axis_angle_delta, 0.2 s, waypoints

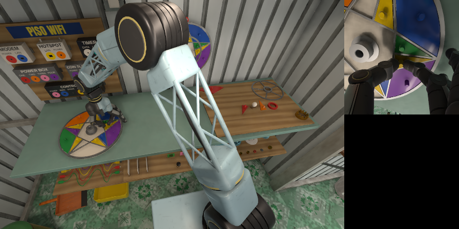R 620 439 37, -1 4 -100, 38 -92 -4, 6, tips 0 -17 175, 30 94 176, 0 12 177, -30 94 176. Base. Camera 17 189 724, 65 -13 -75, -19 -98 0

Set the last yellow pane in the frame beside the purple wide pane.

position: 0.0 0.2 -0.3; rotation: -0.82 -0.57 0.00 2.1; gripper: 0.0; thumb: 0.0 1.5 -0.6; index: 0.0 0.0 0.0; middle: 0.0 -2.2 -1.1; ring: 0.0 0.0 0.0
base: 0.0 0.0 0.0
